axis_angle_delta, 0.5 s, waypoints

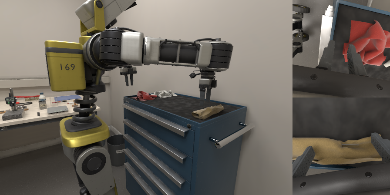R 538 -211 449, 0 0 -100, 94 33 0, 110. L 352 283 506, 9 1 -100, 100 0 9, 25. Base. Camera -117 -626 614, 55 81 -20, 83 -56 0

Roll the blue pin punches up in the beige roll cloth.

right position: 0.4 0.9 0.0; rotation: 0.00 0.00 -1.00 21.4; gripper: 11.0
left position: 0.1 -0.1 0.0; rotation: -0.96 -0.26 -0.12 0.3
base: 0.0 0.0 0.0
